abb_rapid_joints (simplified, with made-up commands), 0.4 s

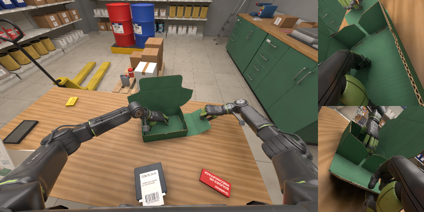R joints 46 41 -47 44 127 -85 -105, 502 -277 833, 3 48 -88, 7 87 48, 0, tips 17 34 107, 20 50 107, 6 43 67, -10 40 59, -21 39 54. L joints 52 26 -73 89 66 -50 -16, 468 -5 815, 2 -3 -100, -34 94 -3, 96, tips 15 12 122, 21 -104 125, 4 -106 125, -12 -107 122, -28 -104 102. Torso joints 446. Base. Head -1 48. Camera 99 -2 1414, 67 -1 -74, -2 -100 0
T_ROB_R: MoveAbsJ [46.1,41.4,-47.4,43.7,127.2,-85.0,-104.9], v10, fine, tool0;
T_ROB_R: g_MoveTo 0.0;
T_ROB_R: Set_thumb [17.1,33.5,107.4];
T_ROB_R: Set_index [19.7,49.9,106.9];
T_ROB_R: Set_middle [6.2,43.3,66.9];
T_ROB_R: Set_ring [-9.7,40.1,59.1];
T_ROB_R: Set_little [-21.1,39.3,53.8];
T_ROB_L: MoveAbsJ [51.9,26.3,-72.6,88.9,66.2,-50.0,-16.1], v10, fine, tool0;
T_ROB_L: g_MoveTo 96.0;
T_ROB_L: Set_thumb [15.2,11.6,122.3];
T_ROB_L: Set_index [20.6,-103.8,124.8];
T_ROB_L: Set_middle [4.2,-105.8,125.4];
T_ROB_L: Set_ring [-12.1,-106.7,121.7];
T_ROB_L: Set_little [-28.5,-104.2,102.2];
Set_torso [446.4];
Set_base [0.0,0.0,0.0];
Set_head [-1.0,47.9];

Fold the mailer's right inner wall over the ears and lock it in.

T_ROB_R: MoveAbsJ [48.5,49.4,-51.4,68.9,122.2,-73.7,-85.3], v300, fine, tool0;
T_ROB_R: Set_thumb [19.4,51.2,94.9];
T_ROB_R: Set_index [23.6,30.5,91.6];
T_ROB_R: Set_middle [6.3,44.3,63.2];
T_ROB_R: Set_ring [-9.7,41.1,56.8];
T_ROB_R: Set_little [-21.1,40.3,52.5];
T_ROB_L: MoveAbsJ [51.4,25.6,-73.6,87.1,66.1,-50.5,-16.4], v30, fine, tool0;
T_ROB_L: Set_thumb [17.9,7.8,123.1];
T_ROB_L: Set_index [20.6,-105.6,124.6];
T_ROB_L: Set_middle [4.1,-106.0,126.6];
T_ROB_L: Set_ring [-12.0,-106.9,121.7];
Set_base [0.0,-0.1,0.0];
